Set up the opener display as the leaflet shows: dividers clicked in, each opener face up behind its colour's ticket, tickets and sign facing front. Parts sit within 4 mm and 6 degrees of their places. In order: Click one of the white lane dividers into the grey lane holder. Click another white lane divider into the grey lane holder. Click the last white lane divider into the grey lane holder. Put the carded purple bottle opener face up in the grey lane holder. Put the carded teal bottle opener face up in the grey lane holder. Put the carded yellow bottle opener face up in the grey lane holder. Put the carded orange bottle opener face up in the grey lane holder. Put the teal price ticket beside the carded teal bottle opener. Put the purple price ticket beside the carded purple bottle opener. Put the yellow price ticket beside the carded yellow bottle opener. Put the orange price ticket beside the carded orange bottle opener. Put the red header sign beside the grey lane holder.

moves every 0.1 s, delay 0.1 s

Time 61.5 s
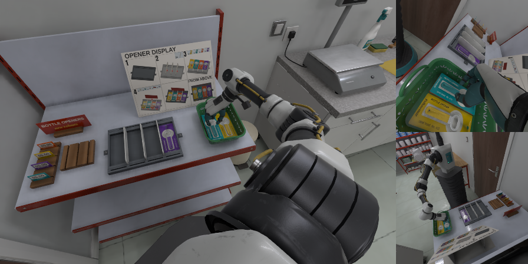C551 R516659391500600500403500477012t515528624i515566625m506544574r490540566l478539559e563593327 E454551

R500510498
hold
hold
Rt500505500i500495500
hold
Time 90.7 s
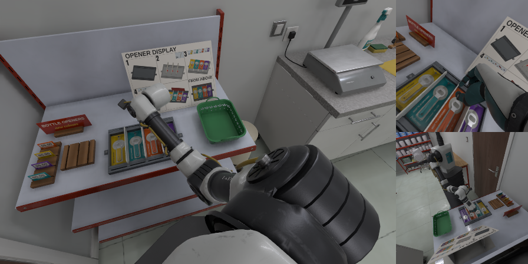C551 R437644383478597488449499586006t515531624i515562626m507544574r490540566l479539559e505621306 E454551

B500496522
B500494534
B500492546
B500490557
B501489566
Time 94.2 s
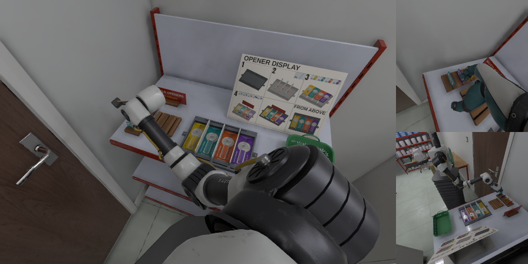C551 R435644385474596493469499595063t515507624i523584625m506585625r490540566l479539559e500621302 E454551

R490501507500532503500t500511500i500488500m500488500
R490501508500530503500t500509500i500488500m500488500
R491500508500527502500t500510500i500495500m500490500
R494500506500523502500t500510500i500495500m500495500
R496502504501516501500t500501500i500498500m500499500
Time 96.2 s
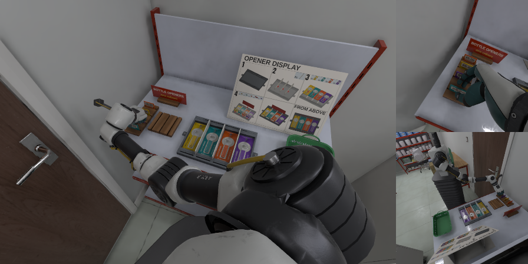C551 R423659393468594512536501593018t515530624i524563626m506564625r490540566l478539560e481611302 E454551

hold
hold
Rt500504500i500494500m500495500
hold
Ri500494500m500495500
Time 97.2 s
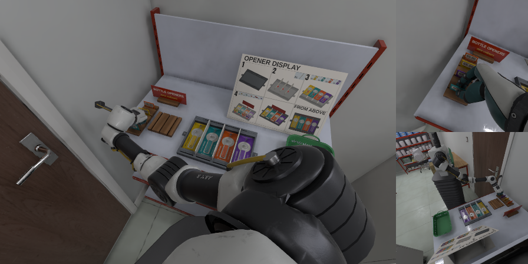C551 R423661393468594512536501593001t515537625i524552626m506553626r490540566l478539560e481611302 E454551

Rt501506498i499497499m500499499r500500499
Rt501511496i498494498m500496497r500500497l501500497
Rt502515494i498492497m499494496
Rr500500497
Rt501515495i498491497m499493497r500500497l501500497
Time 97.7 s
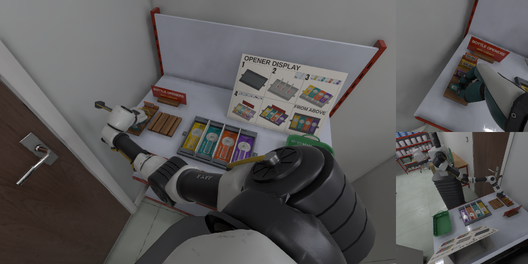C551 R423661393468594512536501593000t515539624i524552626m506553625r490540563l479539557e481611302 E454551

hold
Rr500500497
Rr500501497l500500498
hold
hold
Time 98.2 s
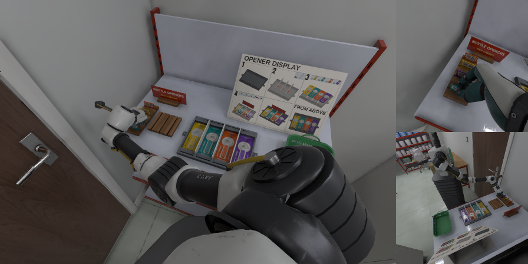C551 R423661393468594512536501593000t515538625i524551626m506552625r490541559l479539553e481611302 E454551

R500493498r500501498l500501498
R500485498
R500472498
R501462498m500494497r499501499l500501499
R511464495
R527474489500498501500
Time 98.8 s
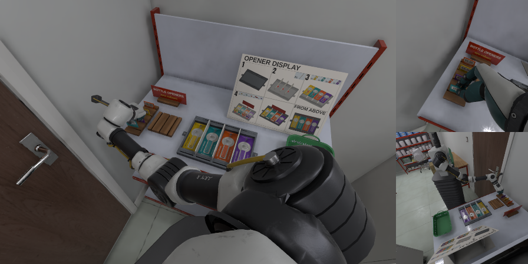C551 R423652393468594512536500593000t515538625i524551626m506552625r490542557l478541551e481611301 E454551

R544486481500497502500
R555492475500497502500
R560497469500498502500
R562500466501498501500
R562503464
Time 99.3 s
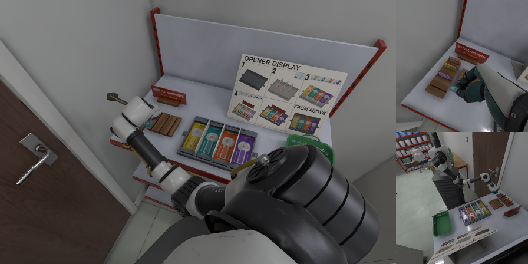C551 R447645382464593511532501595000t515538625i524551626m506552625r490542556l478541551e503627289 E454551

R562504463
R560505461501501500500
R559506460501502499500
R558508458501502498500
R557509458501503498500
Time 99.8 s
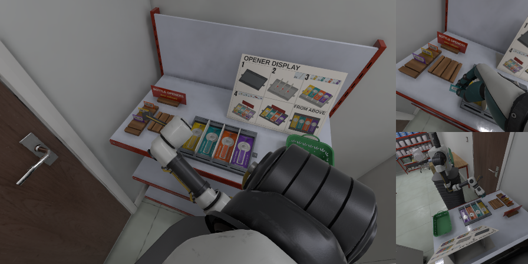C551 R474647366464593513533499595000t515538625i524551626m506552625r490542556l478541551e528632276 E454551

R553511458502504497500
R548513460502504497500
R535514468501503497500
R522513479500502498500t503516494r500501499l500501500
R509509490500502499500
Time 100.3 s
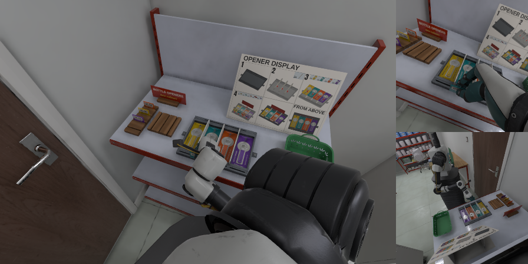C551 R499654346469594517538495592000t515538625i524551626m506552625r490542556l478541551e557624255 E454551

R502504497500501499500
hold
hold
hold
hold
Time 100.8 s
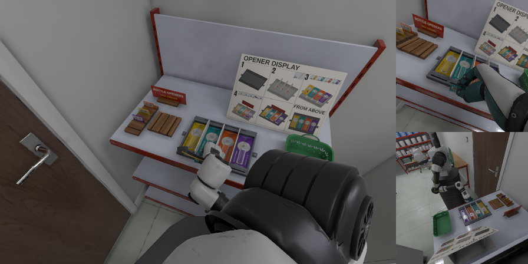C551 R501655345470594518539495592000t515538625i524551626m506552625r490543556l478542551e558624253 E454551

hold
R497500501
hold
R497499501
hold
hold
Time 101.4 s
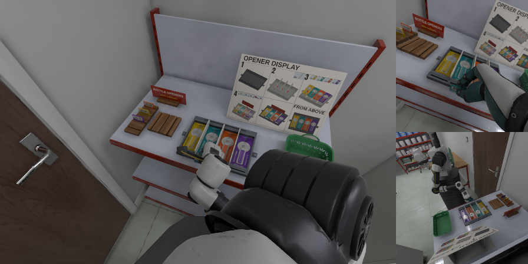C551 R501655345470594518539495592000t515538625i524551626m506552625r490543556l478542551e558624253 E454551

hold
R499499501
R499499504499500499500
R499499506498501498500
R499499506498501498500
R499499506498501498500
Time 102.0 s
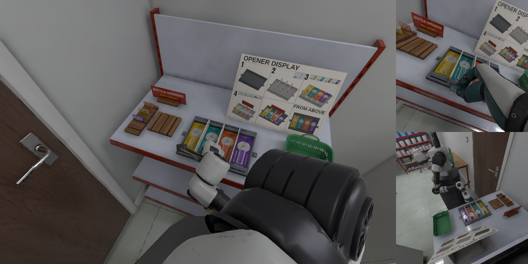C551 R501656347472595516539496592000t515538625i524551626m506552625r490543556l478542551e557625257 E454551

R500499506
R499499506498501499500
R499499506498501499500
R499499507498501498500
R500499506498500498500
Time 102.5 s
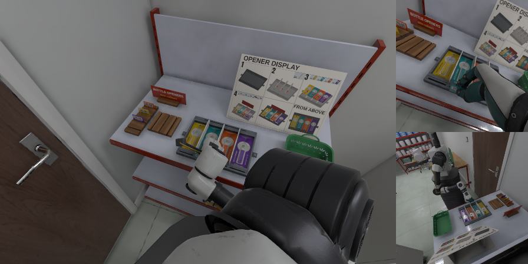C551 R501656349474595514540498591000t515538625i524551626m506552625r490543556l478542551e558625261 E454551

R500499506498500498500
R500498506
R499499505499501499500
R499499504
hold
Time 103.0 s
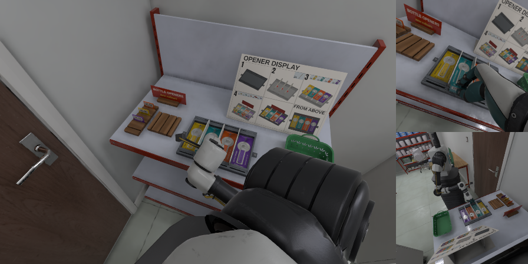C551 R502656352476596512541499591000t515538625i524551626m506552625r490543556l478542551e558625267 E454551

R499501501
R499502500
R499502500
R499502500
R498502501
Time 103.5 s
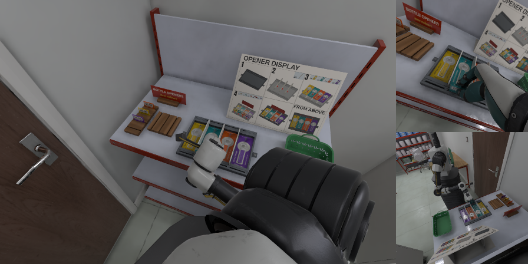C551 R502657353476596512541499591000t515538625i524551626m506552625r490543556l478542551e558625267 E454551

hold
R497501501
R497501500
R498502499501500501500
R500503499501500503500
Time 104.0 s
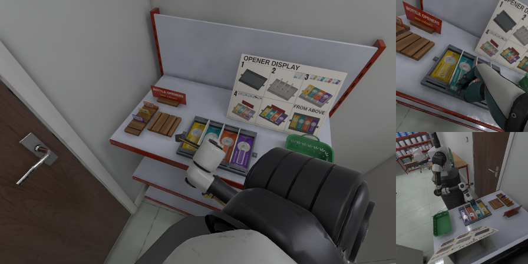C551 R501658353476596512541499591000t515538625i524551626m506552625r490543556l478542551e558625267 E454551

R502505499502500505500
R502505499502500506500
R502506498502500505500
R501504498
R499502499
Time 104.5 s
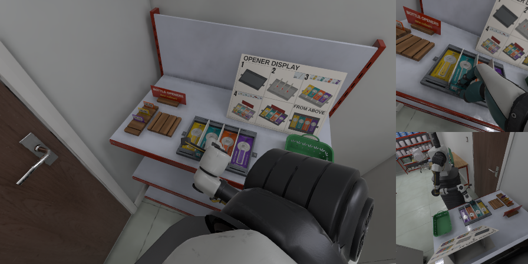C551 R502661353469594515541500591000t515538625i524551626m506552625r490543556l478542551e564622265 E454551

R498500500500500501500
hold
Ri497491496
Rt502514495
Rt501507498i499496499m500497499
R499499500t500499500i500501500m500501500
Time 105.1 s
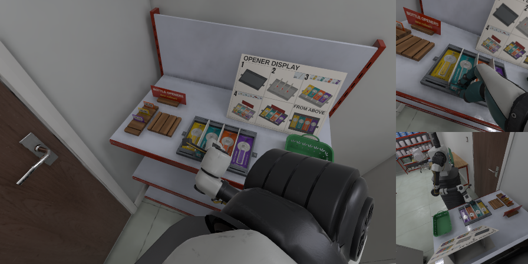C551 R502661353467593515541500591000t515538625i524551625m506552625r490543556l478542551e564622265 E454551

R499498500t500498500i500502500m500502500
R498498500t500496500i500504500m500504500
R498498500t500492499i501512500m500510500r500498502l501499502
Rt500492499i502517499r500499504l500499503
Rt500496500i500509498r500497505l501498506
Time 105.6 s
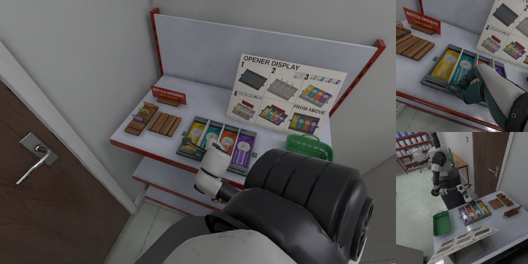C551 R502661353468593515541500591007t515533625i524553627m506557625r490542556l478542551e564622266 E454551

Rt500501500i499505499r500499506l500499503
Rt500502500r500500504l501498503
Ri500500501r500500504l501499503
R499497500r500500502
R499491499r500500502
